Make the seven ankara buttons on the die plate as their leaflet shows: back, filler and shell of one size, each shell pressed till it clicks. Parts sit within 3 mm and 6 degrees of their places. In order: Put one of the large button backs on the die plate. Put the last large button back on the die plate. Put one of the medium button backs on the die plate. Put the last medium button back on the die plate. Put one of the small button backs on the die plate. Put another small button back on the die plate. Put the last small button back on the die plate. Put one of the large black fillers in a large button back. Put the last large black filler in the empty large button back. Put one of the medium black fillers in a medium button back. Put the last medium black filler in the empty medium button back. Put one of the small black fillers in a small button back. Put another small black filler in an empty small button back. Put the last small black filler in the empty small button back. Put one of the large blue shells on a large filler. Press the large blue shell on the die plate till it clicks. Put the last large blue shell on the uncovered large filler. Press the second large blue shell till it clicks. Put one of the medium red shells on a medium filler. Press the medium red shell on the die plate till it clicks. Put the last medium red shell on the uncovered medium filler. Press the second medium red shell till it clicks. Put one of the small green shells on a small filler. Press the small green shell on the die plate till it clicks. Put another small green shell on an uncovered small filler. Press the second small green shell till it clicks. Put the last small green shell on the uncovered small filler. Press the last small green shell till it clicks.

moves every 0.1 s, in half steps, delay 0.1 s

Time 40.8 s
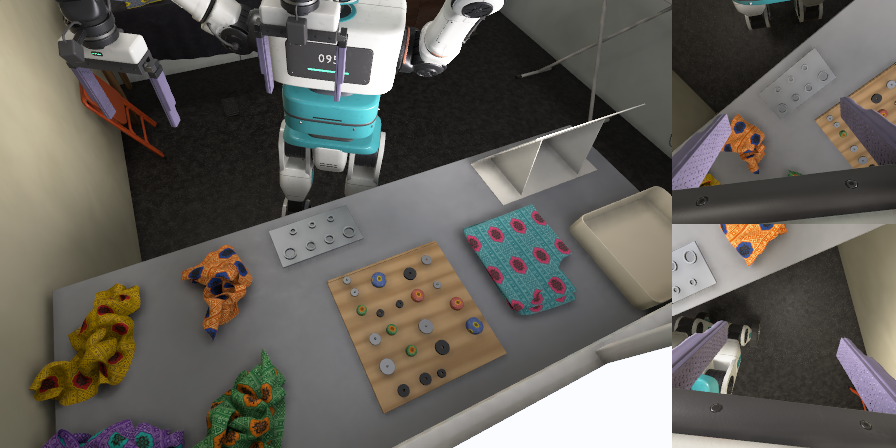C558 R400638400500600500402500518128e384584474 L484625405500600500598500482128e556572406

B503500454
B503500461
R502498498 B502500469
L502500500 B501500478
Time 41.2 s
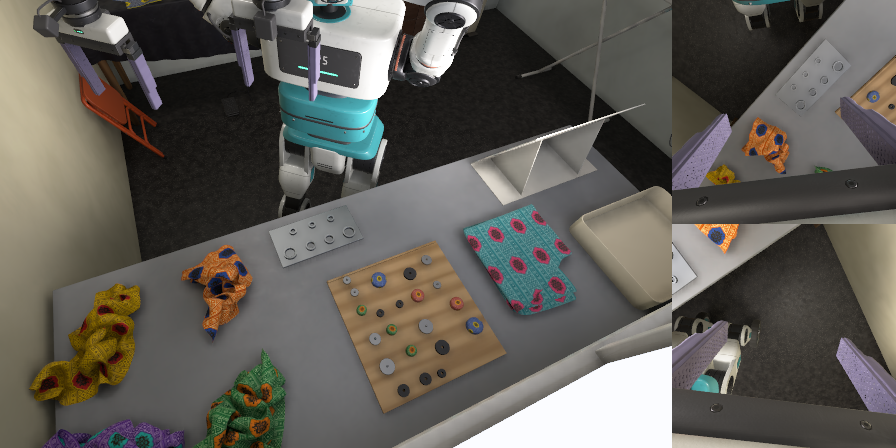C558 R391638412500600500405500530128e384584486 L475625407500600500595500470128e548572401

B501500487
R502500498
hold
L500500498
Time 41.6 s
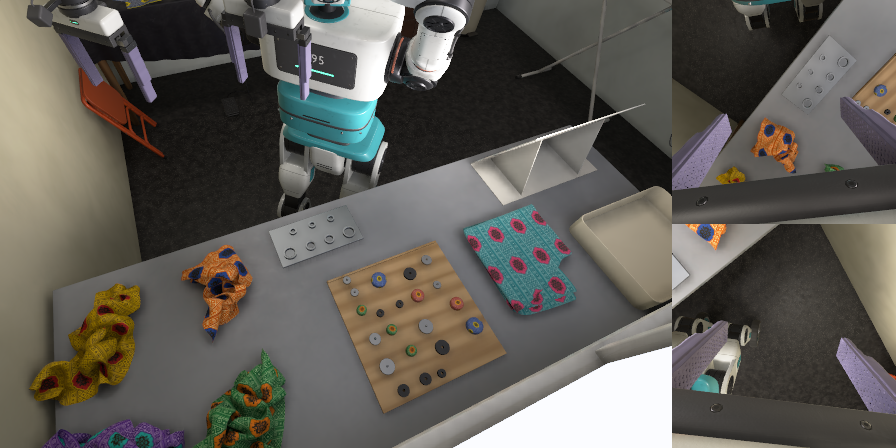C558 R388638416500600500406500534128e384584490 L471625408500600500594500466128e545572398

hold
hold
hold
L500500496500498500460
L503500484500486502460
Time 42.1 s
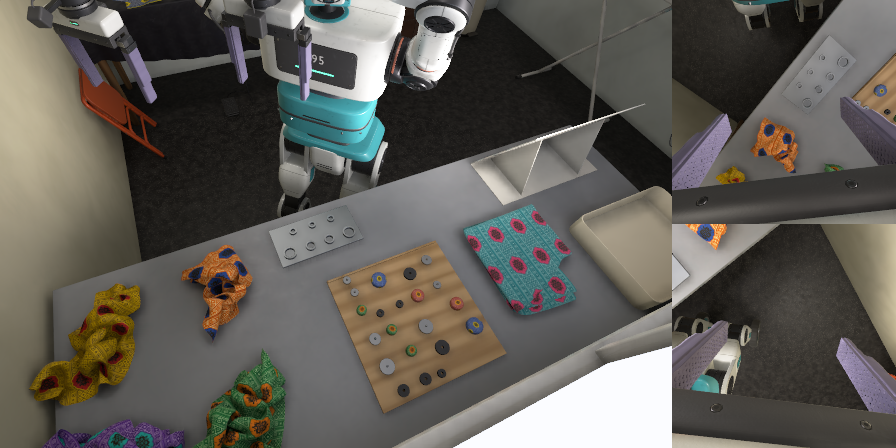C558 R388638416500600500406500534128e384584490 L472625408500600500594500466128e545572398

L505502464498468504460
L510506438498448506500
L515508418498432508460e534498495
L521514411498424510460e540498497
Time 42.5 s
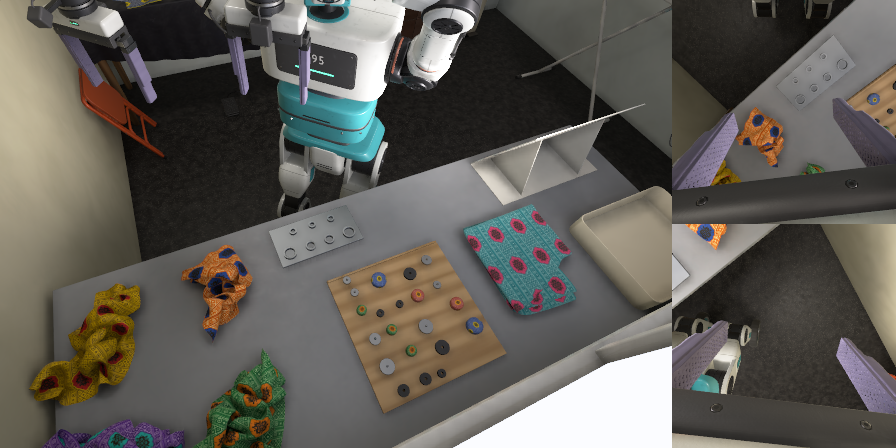C558 R388638416500600500406500534128e384583490 L473626398497600499600503495090e550573397

L527518411498424510463e542500497
L533524411498424510500e542502495
L537528409498424510500e542504495
L543534411498424510500
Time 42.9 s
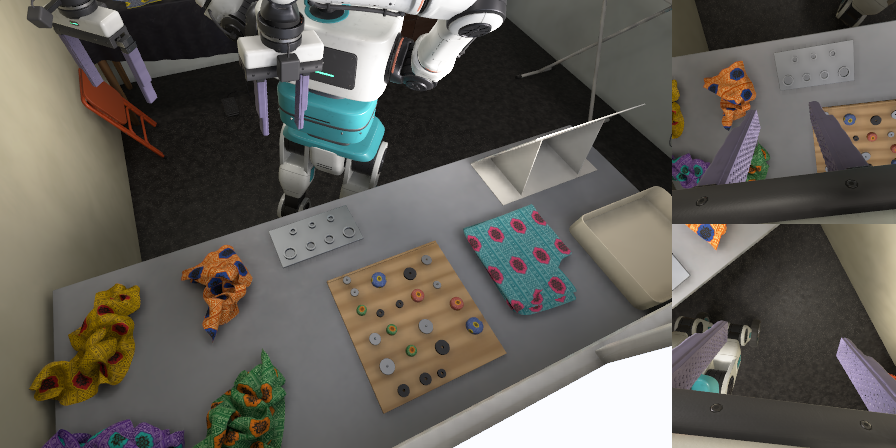C558 R388638416500600500406500534128e384584490 L478630380492600495589509545051e557573396

L549540414498424510500
L555546416498424512500
L559550416498424512500
L563554418498424512500e555528482
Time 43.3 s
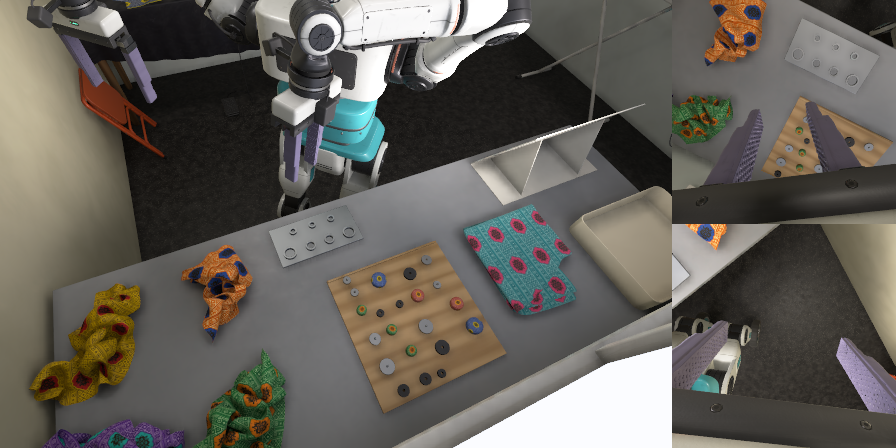C558 R388638416500600500406500534128e384584490 L489638361489599488549516586051e567575394

L569560422498424514500e561540474
L575566424496424514500e565550476
L578570429496424514500e565558476
L582576433497424516500e569572474
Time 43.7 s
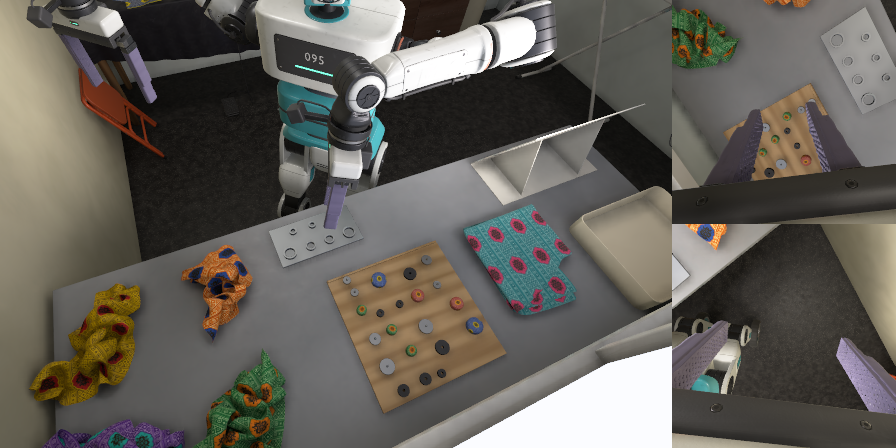C558 R388638416500600500406500534128e384584490 L504652344488597480492519598051e580583390

L588582435497426516500e571578480
L594588439495426516500e568578490
L598590443495424516500e566578498
L602596447495424518500e566586504
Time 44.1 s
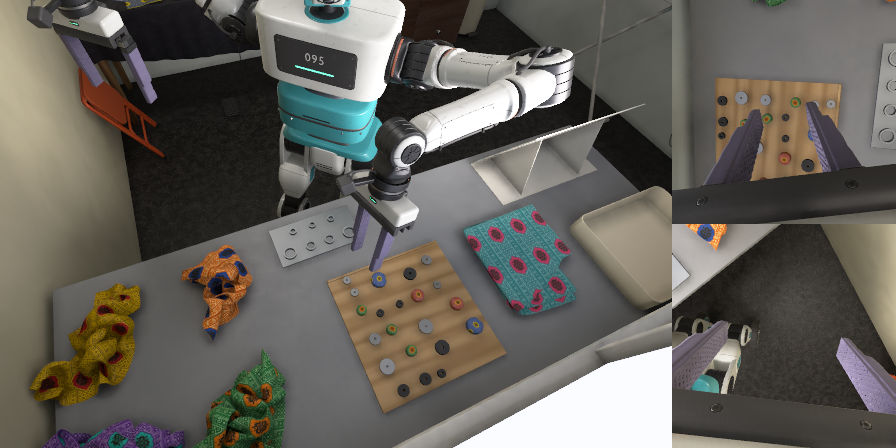C558 R388638416500600500406500534128e384584490 L526672328491595470433516573051e599604386

L606602451493426518500e562580514
L607608458491426518500e557578522
L605606465491430518500
L587586475493444516500
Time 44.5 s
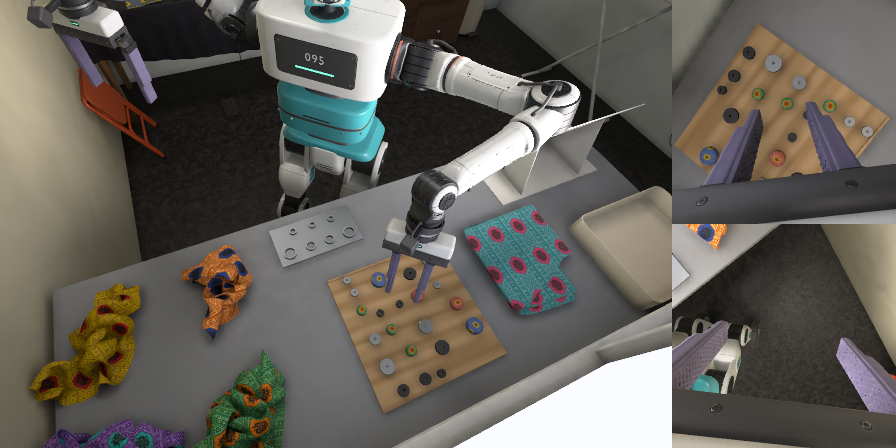C558 R388638416500600500406500534128e384584490 L546692319496593464405508531051e608618388

L563562484494462512500
L532532493496480504500
hold
hold
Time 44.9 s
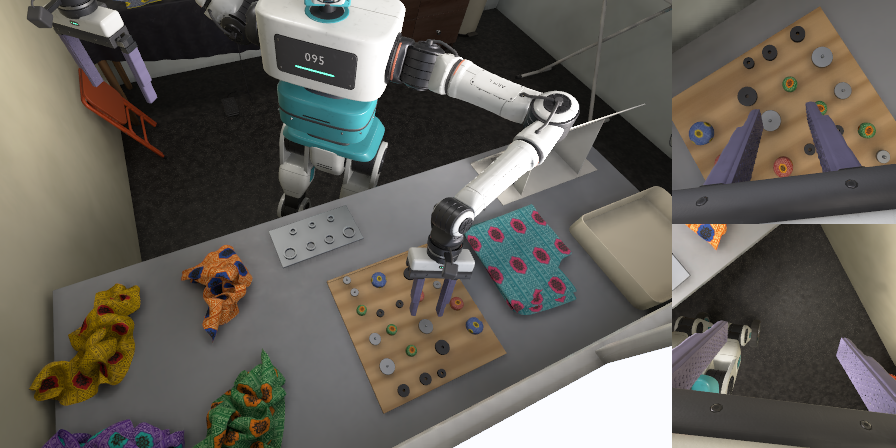C558 R388637416500600500406500534128e384584490 L560706315500591459400500501051e614625392

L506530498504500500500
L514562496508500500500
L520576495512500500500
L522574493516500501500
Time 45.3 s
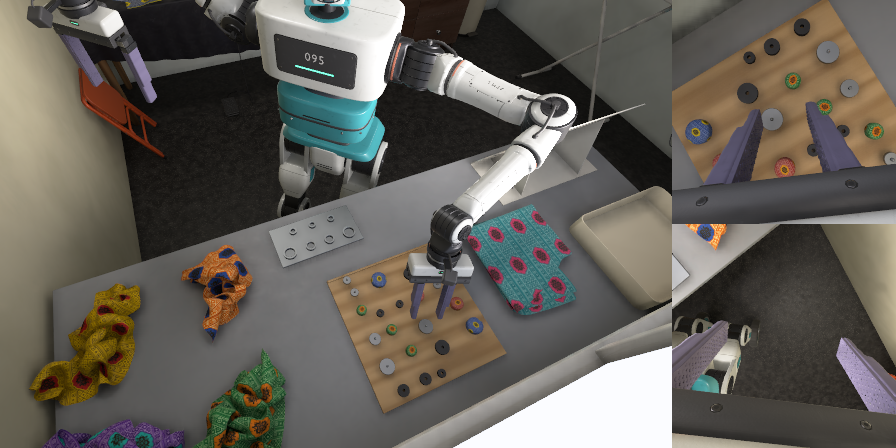C558 R388638416500600500406500534128e385584490 L562715315500593463400500500051e612628390

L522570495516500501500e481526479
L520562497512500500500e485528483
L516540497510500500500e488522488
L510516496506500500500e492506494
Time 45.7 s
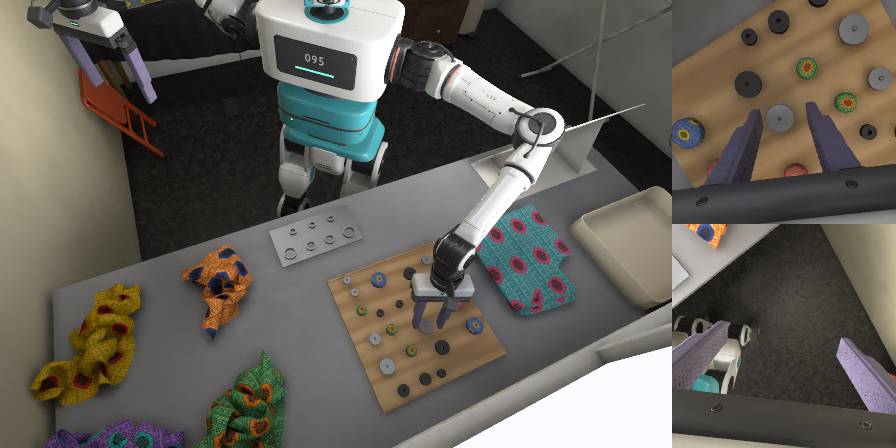C558 R388637416500600500406500534128e385584490 L567729314500597474400500500051e608633386

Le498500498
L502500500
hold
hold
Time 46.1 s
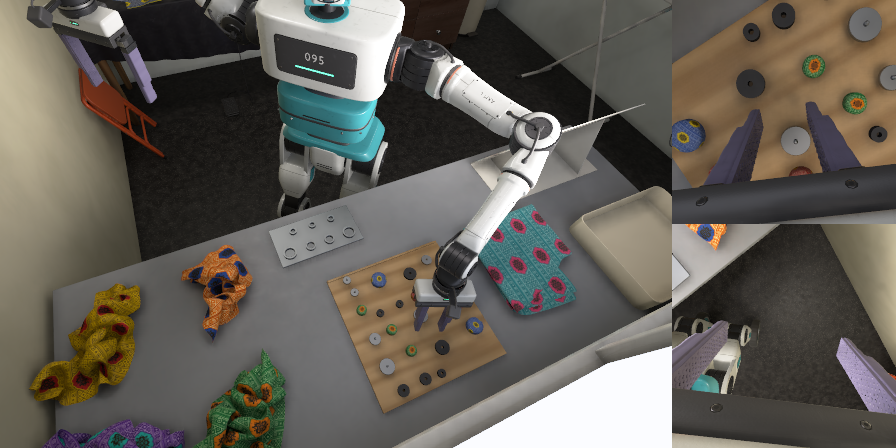C558 R388638416500600500406500534128e384583490 L568730314500597475400500500051e608633385

L495498518
L489498534
L489500536
L491502526
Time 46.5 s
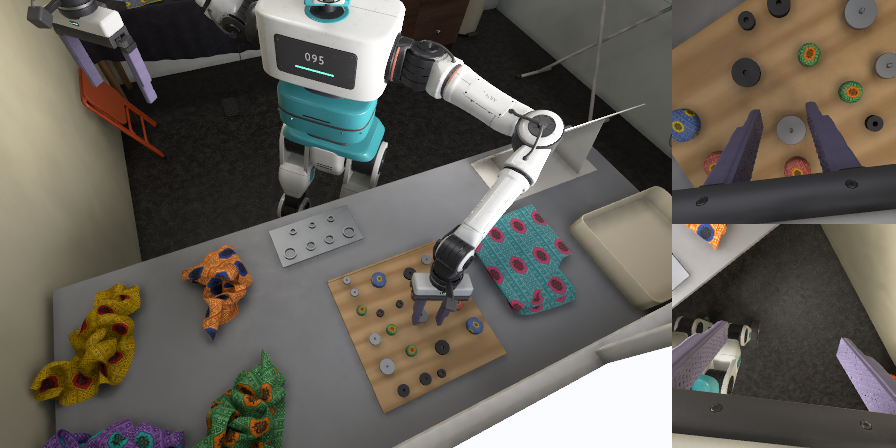C558 R388638416500600500406500534128e384583490 L566730319500597475400500500051e610632388

L496502514
hold
hold
hold
L500516500
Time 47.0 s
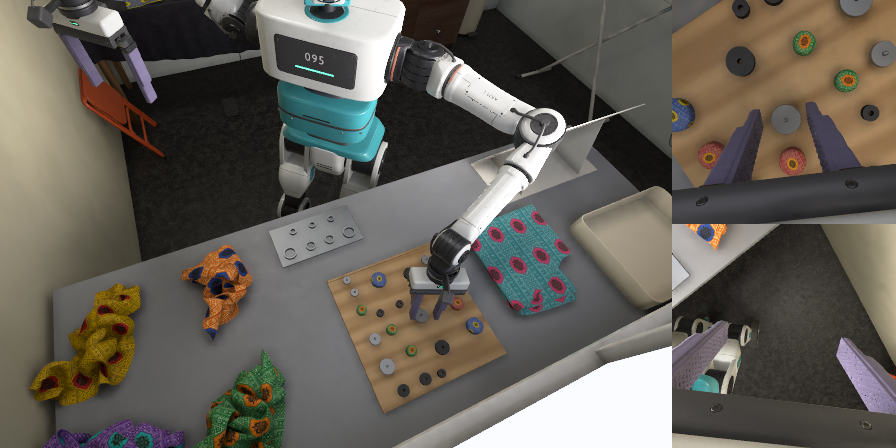C558 R388638416500600500406500534128e384583490 L566730321500597475400500500051e611633388

L498530500
L500528500
L500516498
hold
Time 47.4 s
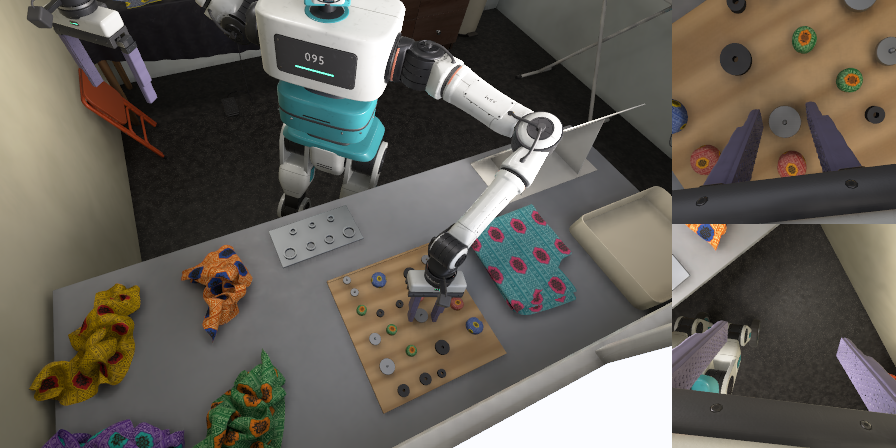C558 R388638416500600500406500534128e384583490 L566735321500597475400500500051e609634387

hold
L500500500500500500481
hold
hold
hold
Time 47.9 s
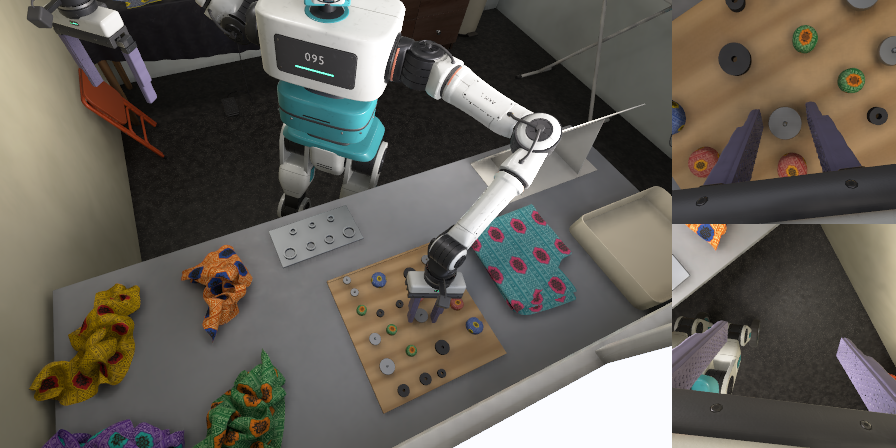C558 R388638416500600500406500534128e384583490 L566736321500597475400500500051e609634387

hold
hold
L500496500500500500493
L500478500
L500462502
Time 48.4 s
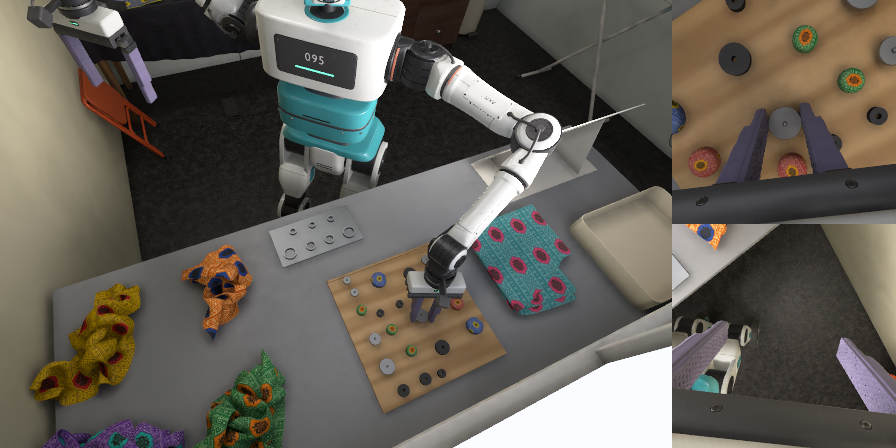C558 R388638416500600500406500534128e384583490 L566735321500597475400500500038e609634387

L494468510
L487482522502502500500
L475494543
L460498565500502500500
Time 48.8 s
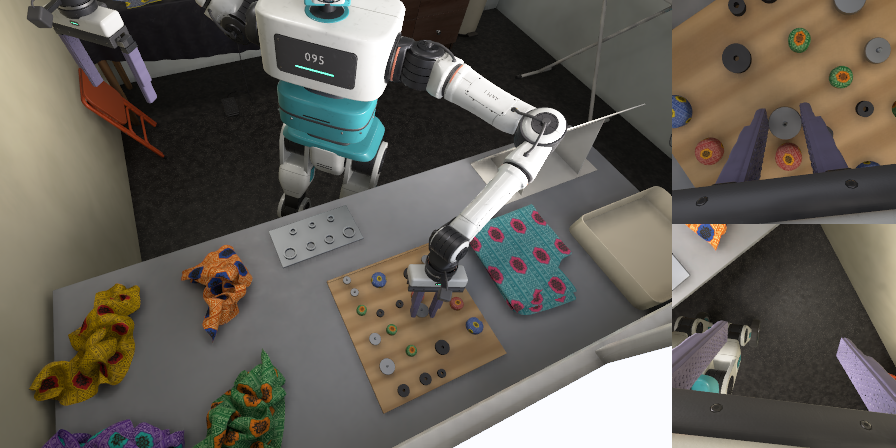C558 R388638416500600500406500534128e384583490 L564729324500597476400500501038e612632390

L449500580500504500500
L443502590500504500500e500496502
L441502592502504500500
L441500592502504500500
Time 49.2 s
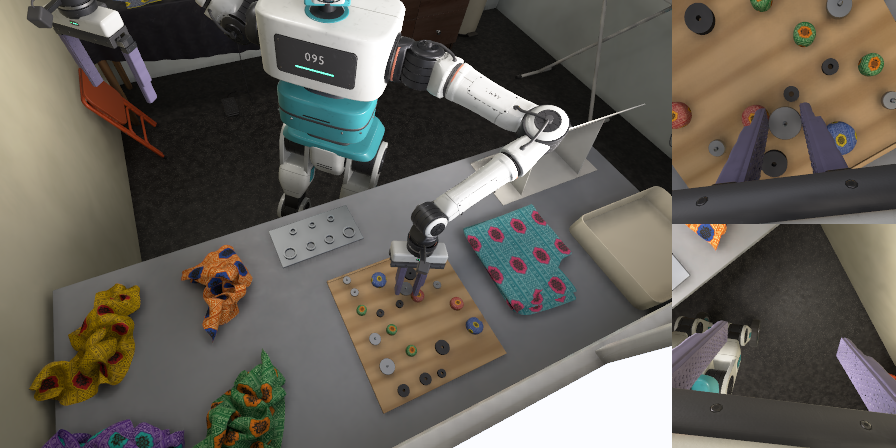C558 R388638416500600500406500534128e384583490 L552729342499597475400500503038e613632390

L443500594502504500500
L443500594500504500500
L441500592500504500500e463504467
L441502592502504500500e451504456
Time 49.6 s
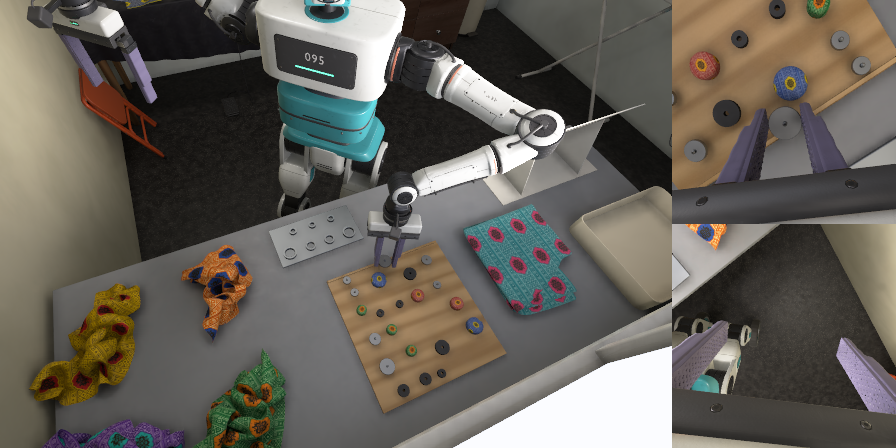C558 R388638416500600500406500534128e384583490 L540729362499597475400500506038e607634385

L443502592502504500500e441510456
L443502592502504500500e430516452
L445504586
L451506576502502500500
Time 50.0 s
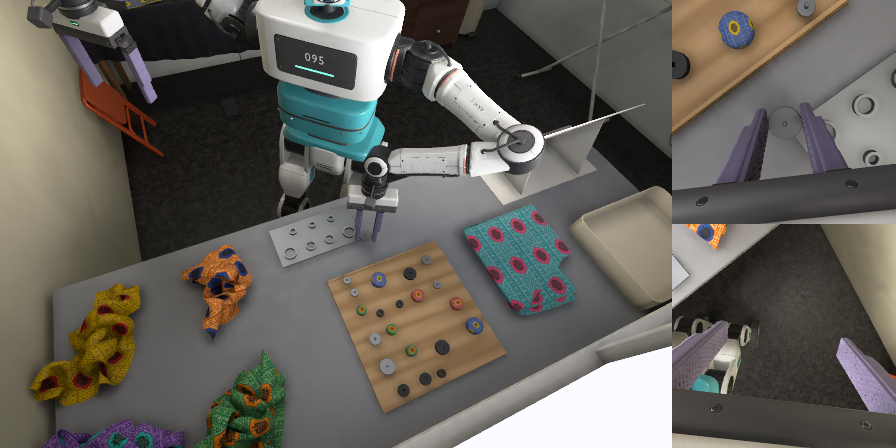C558 R388638416500600500406500534128e385584490 L527729382498597476400501509038e592637375

L464510559500504502500
L477514539
L487510520
L496502506502500500500
